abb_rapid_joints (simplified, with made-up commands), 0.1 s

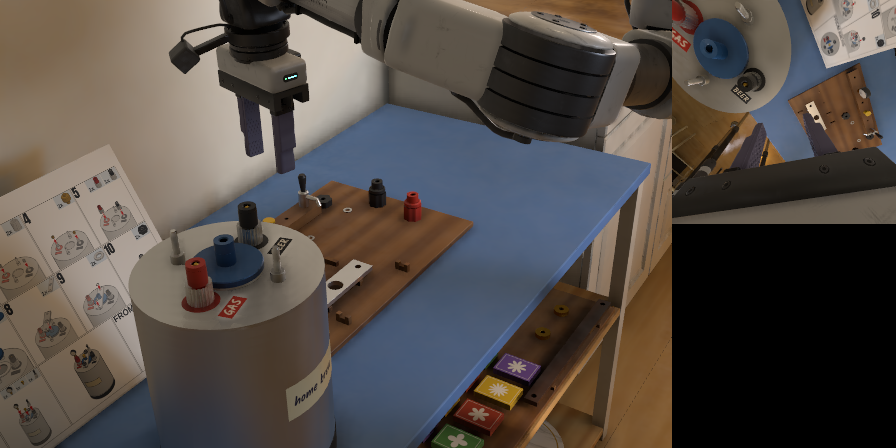R joints -80 106 80 105 72 96 91, 666 201 337, -1 1 -100, 88 -47 -1, 52. Torso joints 631. Base. Camera 215 1001 776, 36 -78 -51, -92 -39 -5
MoveAbsJ [-79.8,105.8,79.8,104.8,72.3,96.1,90.9], v10, fine, tool0;
g_MoveTo 52.4;
Set_torso [630.9];
Set_base [0.0,0.0,0.0];

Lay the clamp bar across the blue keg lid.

MoveAbsJ [-75.5,105.9,81.3,108.9,72.2,93.5,80.7], v300, fine, tool0;
Set_base [-0.2,0.1,0.0];
